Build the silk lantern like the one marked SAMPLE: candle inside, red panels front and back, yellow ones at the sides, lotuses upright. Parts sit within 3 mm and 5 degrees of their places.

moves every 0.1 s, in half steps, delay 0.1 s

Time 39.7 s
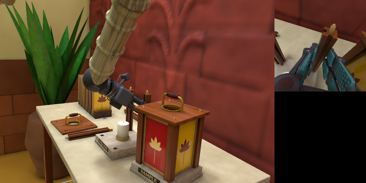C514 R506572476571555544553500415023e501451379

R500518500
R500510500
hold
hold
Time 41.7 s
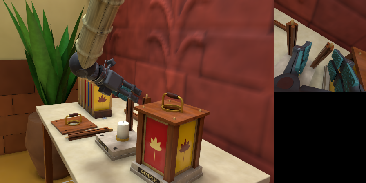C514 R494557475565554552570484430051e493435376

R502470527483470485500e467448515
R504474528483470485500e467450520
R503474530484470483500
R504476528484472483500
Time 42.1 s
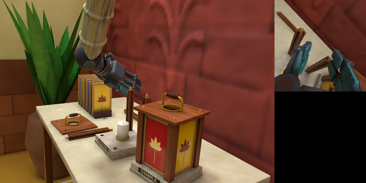C514 R495550481559554560581467451051e486423378

R506478529484472483500
R506480529484470481500
R507480530484470481500
R506482529485472482500
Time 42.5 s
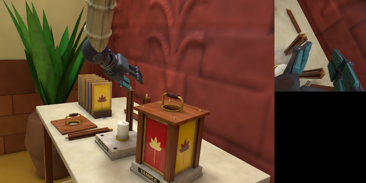C514 R496546487552554566583451474051e480415383

R506484529485472482500e477476521
R507486530485472482500e478478524
R506488529486472480500e480482521
R507488530486470480500e484486518
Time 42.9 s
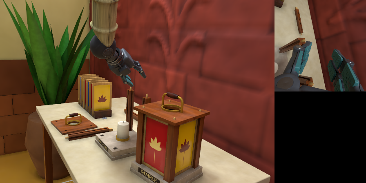C514 R498543494545555571578438498051e475410388

R506490529486470480500
R507492530486472480500
R506494529486472480500
R507494530488472478500
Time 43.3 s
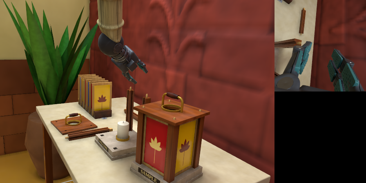C514 R500541500538556574565427521051e472407392

R507496528489472479500
R508498529489472479500
R508500529489472479500
R506500529489472479500
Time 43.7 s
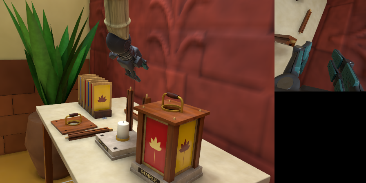C514 R501540506530557577546421540051e472408395

R506500529488472478500
R506502529488472478500
R506504529489470479500e510514511
R506508529489470479500e516518508
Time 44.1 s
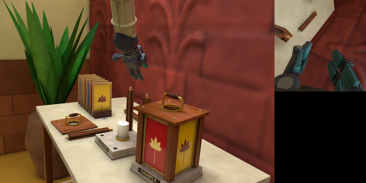C514 R503541513523559577523420555051e473409398

R507510528489470479500e518522504
R507510528491472480500e521524501
R504510528491472480500
R504510528492470479500
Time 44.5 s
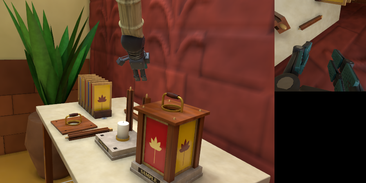C514 R504543519515562577497423563051e477414400

R507514528492470479500
R507516528491470480500
R502518527491470480500
R503518525491470480500
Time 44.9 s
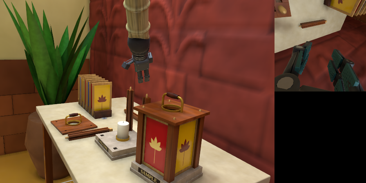C514 R505546525507566575470430565051e484422398

R503520525491470480500
R505522526493470481500
R505524526493468481500
R506524525493468481500
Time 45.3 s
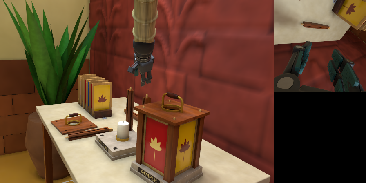C514 R506551531500571571445441559051e495439392

R504526524494470482500
R500526526494470482500
R499528528494468482500
R500530526494468482500
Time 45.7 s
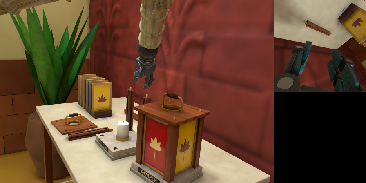C514 R507557537494575566425453546051e503459390

R500534526494468482500
R499532525493468481500e510556530
R499534525493468481500e506550532
R500536526493468484500
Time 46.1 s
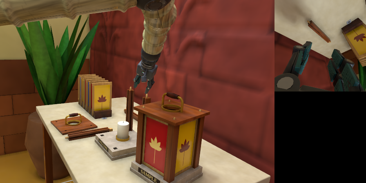C514 R507564542488579560410466528051e506472395

R499538525493468484500
R499538525493468484500
R496538526493466484500
R496538526493466484500
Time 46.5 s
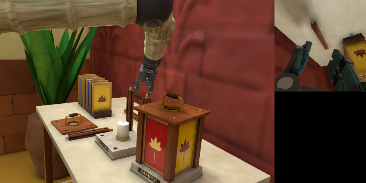C514 R507573548484584552403478505051e506481404

R497540524493468484500
R497540524493468484500e492536544
R494542525492466486500
R496544526492466486500
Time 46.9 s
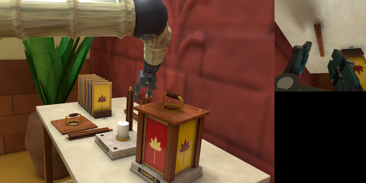C514 R506581553481588543403489480051e505489414

R496544526492468486500
R494542525494468487500
R494540522494470487500
R495530516495478490500
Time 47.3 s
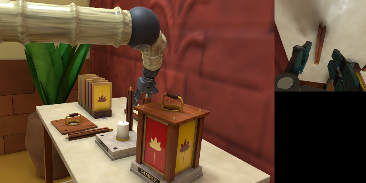C514 R506591559480592533410496456051e501496426

R495520511497486493500
R499512506499490494500
R498508503498494496500
hold
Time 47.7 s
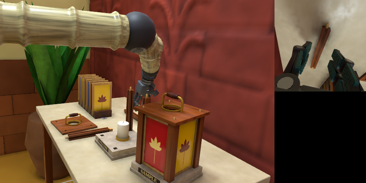C514 R505595561481594529415499447051e499499432

R499500502
hold
hold
R499522502e498518499
R498544503e496536507
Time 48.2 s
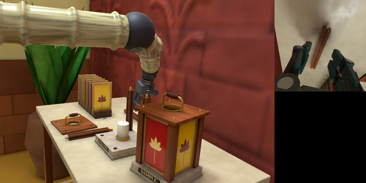C514 R505596561481594528416499446051e498499433

R496556502
R498552503
R496542502
R496530502
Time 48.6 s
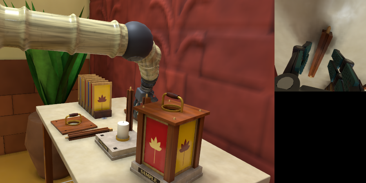C514 R504606562481594528416499446051e497506435

R502514501
R500506500
hold
R497500501500500500460
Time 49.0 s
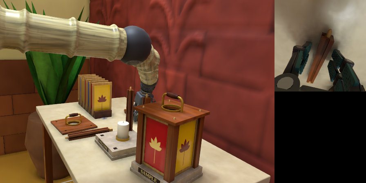C514 R504611562481594528416499447051e496509437

R500498500500500500460
R500498500500500500460
R500498500500500500474
hold
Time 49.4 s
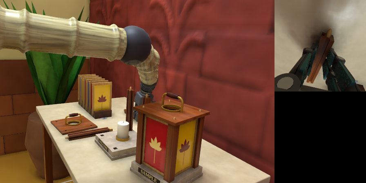C514 R504610562481594528416499446023e496509437

hold
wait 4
R497474498499500497500
R492450490496502495500e508456491
R482432472485502491500e507428493
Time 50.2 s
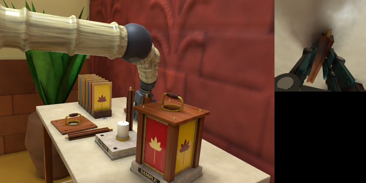C514 R504607562483595528415500447023e497507436

R469430455476504485500e500406504
R460432447469504481500e490394513
R455436444467504482500e482400517
R450440441467502482500
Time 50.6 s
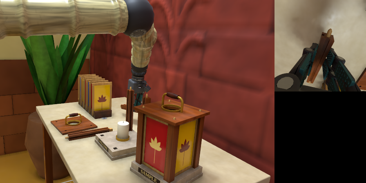C514 R497593552495599511414501449023e497488436

R449446438467502482500
R445448436467500482500e468418525
R444448435467500482500e466426524
R446452432467500482500e463430526
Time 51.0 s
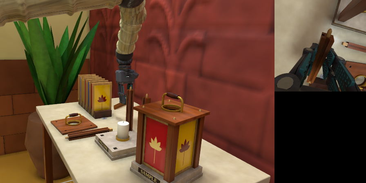C514 R485581538509599488414502450023e491467440

R448456428466500484500e461434525
R448460424466498484500e461442525
R455460421466498484500e463448522
R464464414464498485500e467454520
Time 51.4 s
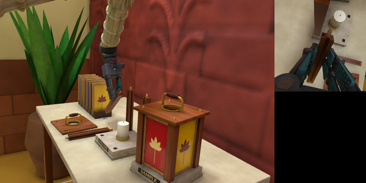C514 R474571522523591465415501448023e483453444

R473468411464500485500e469458516
R482472407464500485500e471464513
R493474404464500482500e475470510
R504478402464500482500e480474506
